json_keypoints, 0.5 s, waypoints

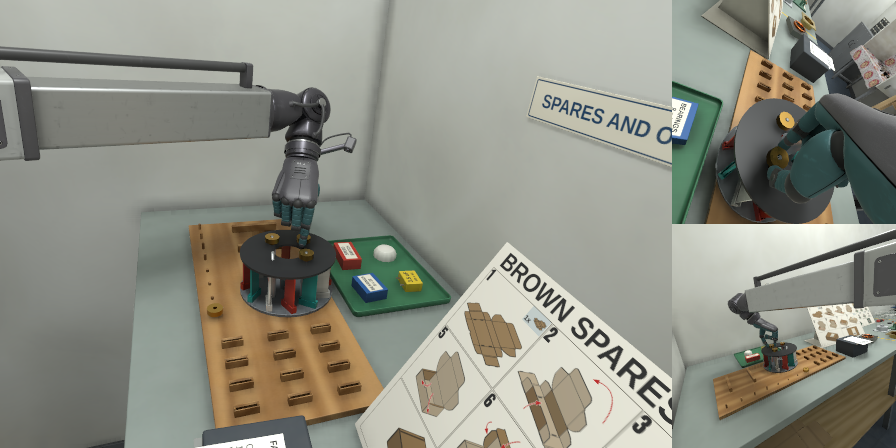R 783 32 959, 0 0 -100, -53 -85 0, 3, tips 14 31 122, 16 66 123, 7 33 77, -8 29 70, -16 29 61. Base. Camera 439 -605 1335, 49 76 -43, 86 -50 9
{"arm": {"points": [782.6, 31.8, 1079.2, 789.2, 41.3, 959.2, 776.9, 21.7, 959.2], "thumb": [13.8, 31.4, 121.9], "index": [15.5, 66.4, 122.7], "middle": [6.6, 32.8, 77.4], "ring": [-8.2, 29.1, 70.4], "little": [-16.1, 29.4, 60.6]}, "base": [0.0, 0.0, 0.000]}

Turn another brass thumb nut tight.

{"arm": {"points": [783.9, 29.4, 1078.9, 787.4, 39.3, 958.9, 779.4, 21.0, 958.9], "thumb": [14.9, 35.1, 120.9], "index": [15.5, 63.0, 122.7], "middle": [6.7, 31.9, 74.8], "ring": [-8.1, 29.2, 67.8], "little": [-16.3, 30.4, 58.9]}}
